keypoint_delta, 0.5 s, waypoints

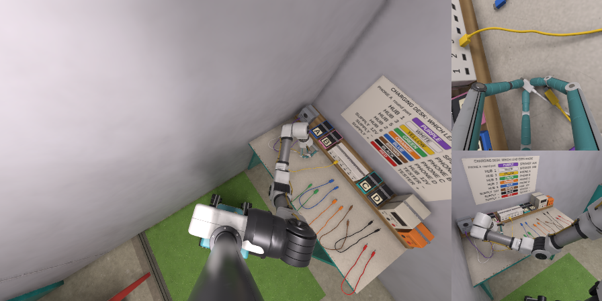R 547 1127 407, 48 86 -19, -80 52 32, 15, tips 0 -13 200, 14 6 199, -13 5 200. Base. Camera 1142, 0 93 36, 100 0 0

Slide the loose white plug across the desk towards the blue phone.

R501495509492508522515492508t500503498i495499498m506499498 B500500500
